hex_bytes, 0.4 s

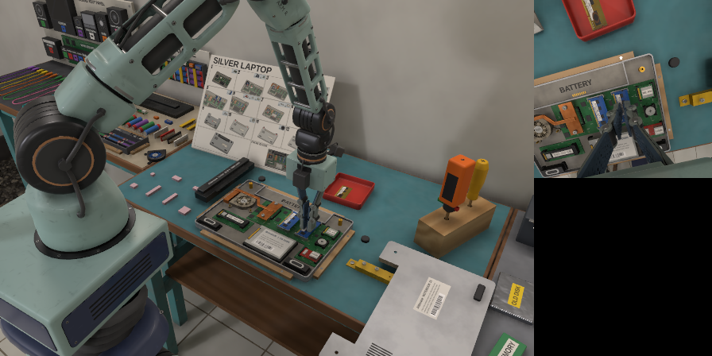R 88 669 792, -1 100 0, 81 1 -58, 7. Base. Camera 709, -1 56 83, 100 2 0

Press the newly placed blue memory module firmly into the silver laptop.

7FF7FF7A28007F97FFF07800800800
